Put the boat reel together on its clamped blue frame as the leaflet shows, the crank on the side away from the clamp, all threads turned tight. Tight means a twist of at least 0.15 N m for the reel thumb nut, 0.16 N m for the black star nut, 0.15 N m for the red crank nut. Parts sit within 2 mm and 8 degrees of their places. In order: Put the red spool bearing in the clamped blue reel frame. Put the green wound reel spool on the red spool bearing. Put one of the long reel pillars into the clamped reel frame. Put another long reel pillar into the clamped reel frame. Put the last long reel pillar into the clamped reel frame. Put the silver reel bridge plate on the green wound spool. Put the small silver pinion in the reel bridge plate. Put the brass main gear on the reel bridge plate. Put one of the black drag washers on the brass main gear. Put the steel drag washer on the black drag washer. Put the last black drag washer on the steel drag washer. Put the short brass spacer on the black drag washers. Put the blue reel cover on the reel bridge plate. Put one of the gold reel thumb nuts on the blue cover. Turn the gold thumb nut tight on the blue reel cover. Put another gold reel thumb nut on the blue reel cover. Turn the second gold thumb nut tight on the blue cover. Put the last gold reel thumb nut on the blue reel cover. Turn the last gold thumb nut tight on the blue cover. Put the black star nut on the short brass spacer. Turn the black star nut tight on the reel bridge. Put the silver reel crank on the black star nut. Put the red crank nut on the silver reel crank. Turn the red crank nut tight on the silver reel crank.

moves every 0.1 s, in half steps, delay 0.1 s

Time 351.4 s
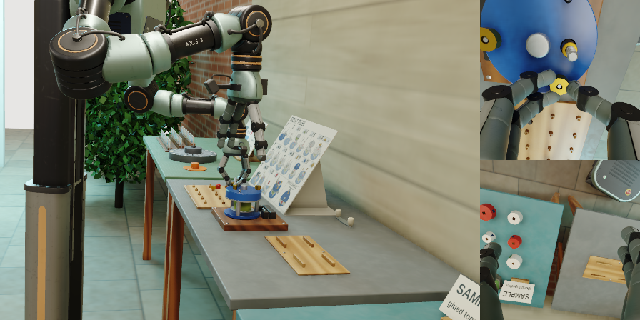C510 R504542527503600500453501588126t500425646i512574647m488574647e432506497 L500598704500600500404500471008t500515644i512487646m488493645e421533711

hold
L496498498498514501500
L496498498498526501500
L497498500500534500500
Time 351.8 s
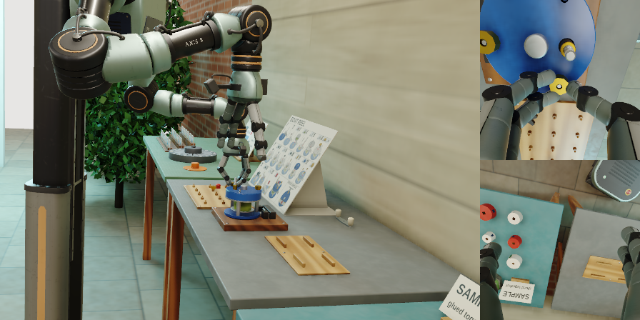C510 R504542527503600500453501588126t500425646i512574647m488574647e432506498 L500598704500600500403500477008t500515644i512487646m488493645e421533711

L497498497500534500500i500520491m500511495
L497498497500534500500
L497498497500532500500
L497498497500520500500i500522490m500508496
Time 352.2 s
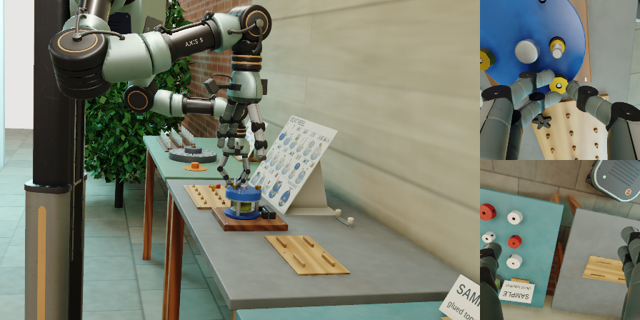C510 R504542527503600500453501588126t500425646i512574647m488574647e432506497 L500598704500600500400500500007t500515644i512486646m488495645e421533711

hold
Lt500481491i500524489m500506497
L496498495498502501500
hold
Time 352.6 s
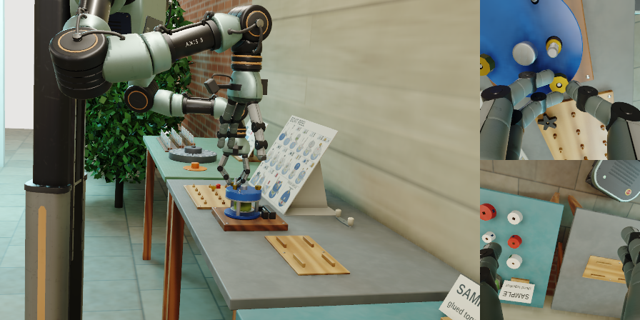C510 R504542527503600500453501588126t500425646i512574647m488574647e432506498 L500598704500600500400500506006t500515644i512486646m488497644e421533711

hold
Lt500485493i500519492m500503498
Lt500495498i500507498m500501499
Lt500501500i500499500m500499500
Lt500502500i500498500m500498500
Lt500503500i500497500m500497500
Lt500504500i500497500m500496500
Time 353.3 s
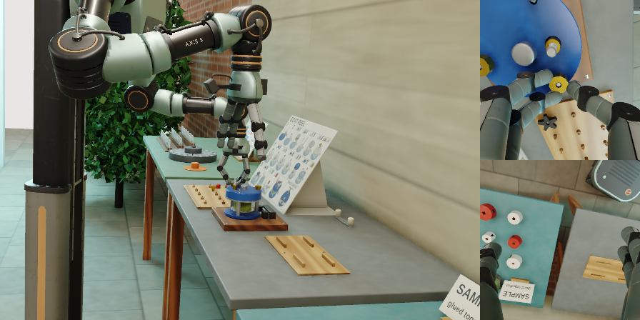C510 R504542527503600500453501588126t500425646i512574647m488574647e432506497 L500598704500600500400500507010t500516644i512484647m488495644e421533712

Lt500503500i500497500m500496500
Lt500499500i500497500m500496500
hold
hold
Li500498501m500497501
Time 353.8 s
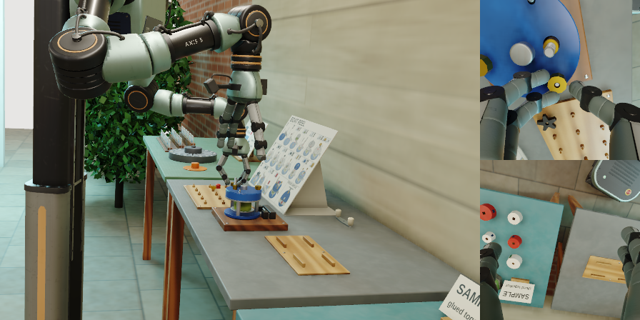C510 R504542527503600500453501588126t500425646i512574647m488574647e432506498 L500598704499600500400499507014t500518644i512481646m488492644e421533712

hold
Lm500497501
Lm500496501
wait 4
Lm500501500
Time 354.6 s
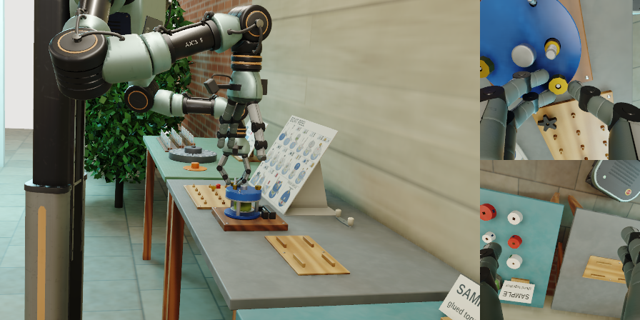C510 R504542527503600500453501588126t500425646i512574647m488574647e432506498 L500598704500600500400500507016t500517644i512480647m488488645e421533711

hold
Lm500502500
Lm500503499
hold
Lm500504499
Lt500502500i500497500m500499500
Lt500504501m500493501
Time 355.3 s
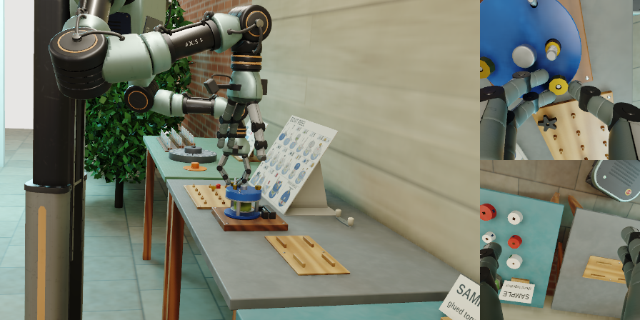C510 R504542527503600500453501588126t500425646i512574647m488574647e432506498 L500598704500600500400500507016t500517644i512480647m488488645e421533711

Lt500505501m500490501
Lm500489501
Lm500494501
Lm500498501
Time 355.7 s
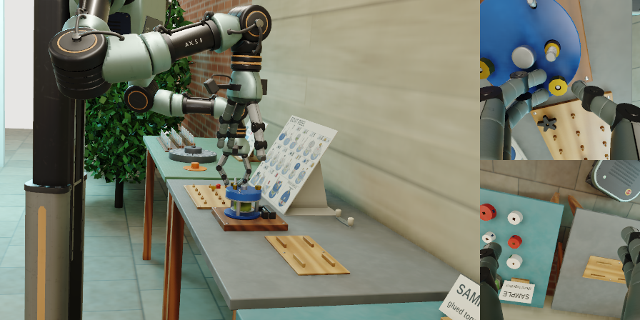C510 R504542527503600500453501588126t500425646i512574647m488574647e432506498 L500598704500600500400500507027t500522645i512477647m488479646e421533711

Li500501500
Lm500501500
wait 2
L498500501500466500500t500499500i500502500m500502500
L497500500500430500500t500494498i500506498m500506498
L499500498500414500500t500488496i500510497m500510497
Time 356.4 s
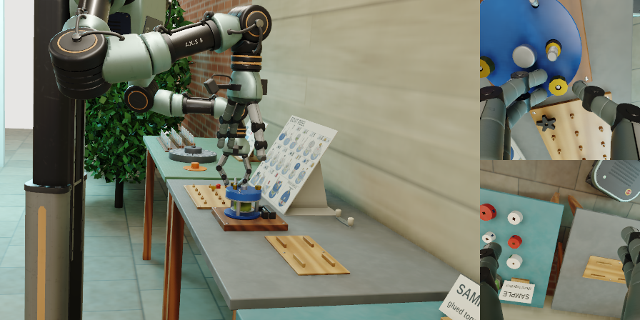C510 R504542527503600500453501588126t500425646i512574647m488574647e432506498 L500598704500600500400500499027t500522645i512478647m488478647e421533711

L499498498502414499500t500486495i500511496m500511496
L500498500502412499500t500491497i500507498m500507498
L500498500500420500500t500502501i500498501m500497501
L500498503500450500500t500494498i500504499m500503500
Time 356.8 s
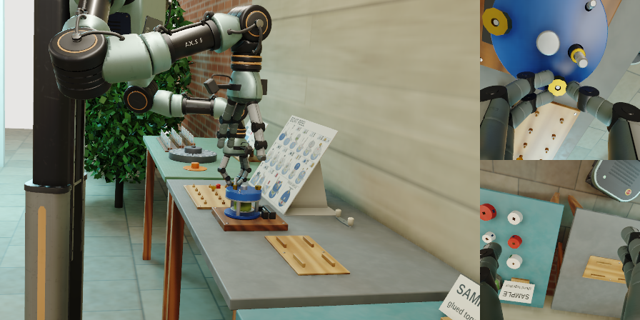C510 R504542527503600500453501588126t500425646i512574647m488574647e432506498 L500598703500600500419500441012t500515643i512486645m488486644e421534710

L500498503500480500500t500487495i500509497m500509497
Lt500484493i500512496m500512496
Lt500483493m500511496
L498498501500514500500t500483492i500512496m500511496
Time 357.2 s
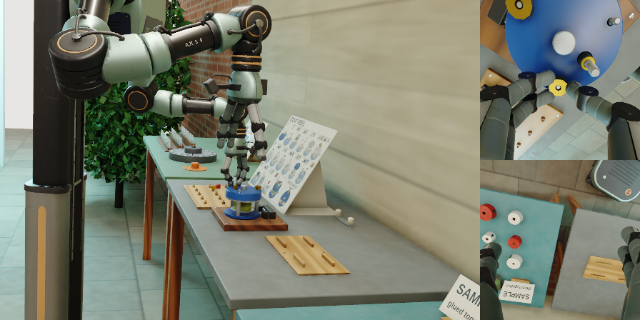C510 R504542527503600500453501588126t500425646i512574647m488574647e432506498 L500598703500600500435500424010t500514643i512487645m488487645e421534711

L498498501500526500500t500481491i500513495m500513495
L500498503500532500500i500514494
L500500503499534498500i500515494
L498500501499534498500
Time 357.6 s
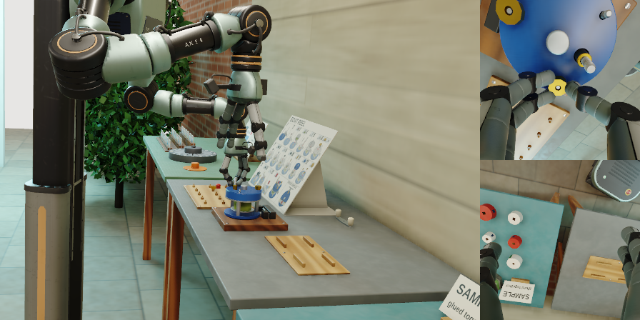C510 R504542527503600500453501588126t500425646i512574647m488574647e432506498 L500598703500600500424500435010t500514643i512487645m488488645e421534710

L497498503500532500500
L498498504500522500500
hold
hold
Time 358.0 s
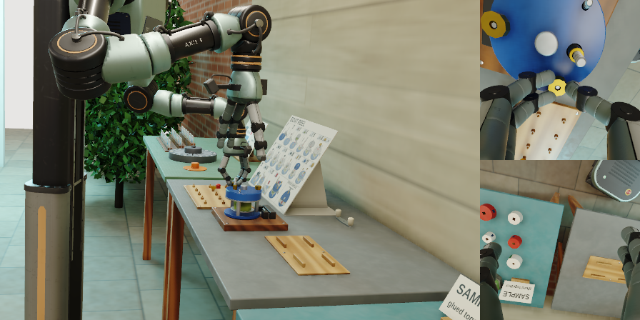C510 R504542527503600500453501588126t500425646i512574647m488574647e432506498 L500598703500600500413500451009t500514643i512487645m488489644e421533711

Lt500481491m500510496
L498500501500502500500
L500500503500514500500
L500498503500526500500
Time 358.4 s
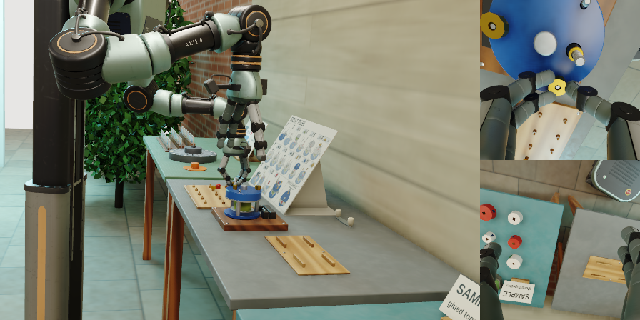C510 R504542527503600500453501588126t500425646i512574647m488574647e432506498 L500598703500600500412500453009t500514643i512486645m488489645e421533711

L500498503500532500500
L500498500500534500500
L500498500500534500500
L500498500500532500500i500517493m500507497
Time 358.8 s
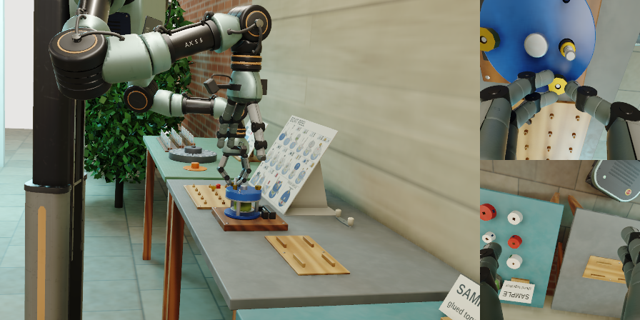C510 R504542527503600500453501588126t500425646i512574647m488574647e432506498 L500598704500600500403500474008t500513643i512485646m488491644e421533711

L499498498500520500500
L500498497
Li500518492m500505498
L500498497499502498500
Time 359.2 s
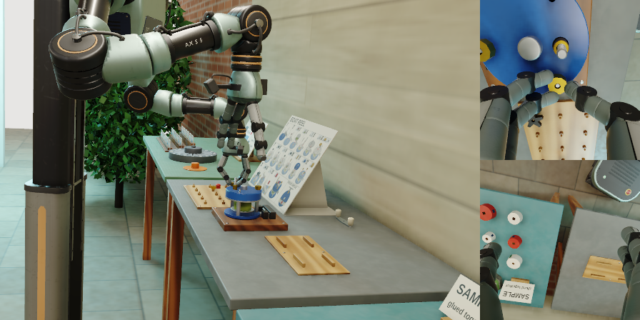C510 R504542527503600500453501588126t500425646i512574647m488574647e432506498 L500598704500600500401500485008t500513643i512485646m488492644e421533711

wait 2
Lt500486494i500514495m500503499
Lt500495498i500505498m500501499
Lt500501500i500499500m500499500
Lt500502500i500498500m500498500
Lt500502500i500498500m500497500
hold
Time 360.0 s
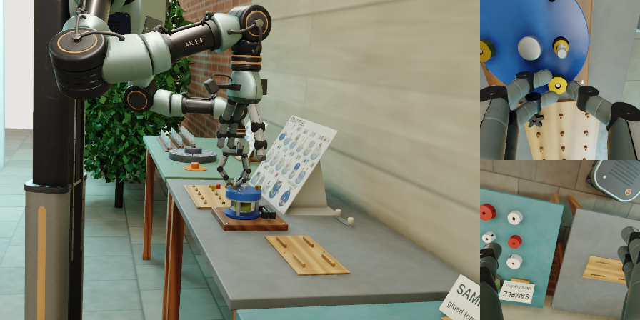C510 R504542527503600500453501588126t500425646i512574647m488574647e432506498 L500598704500600500401500486011t500516644i512483646m488491644e421533711

hold
hold
L497498497500492500500t500500499m500498500
L497500497500454500500
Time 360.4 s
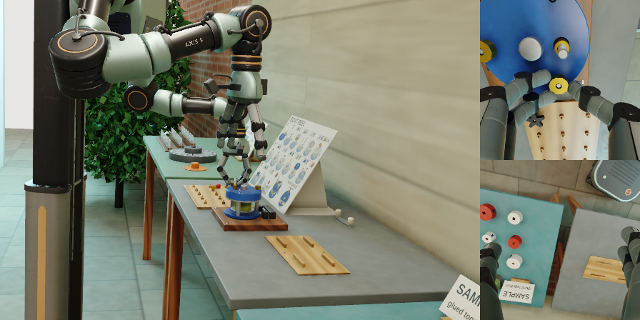C510 R504542527503600500453501588126t500425646i512574647m488574647e432506498 L500598704500600500401500486014t500517644i512482646m488489644e421533711

L497500497500420500500t500503502i500503501m500494503
L499498498500434500500t500504502
Lt500504502i500504501m500496502
Li500505500
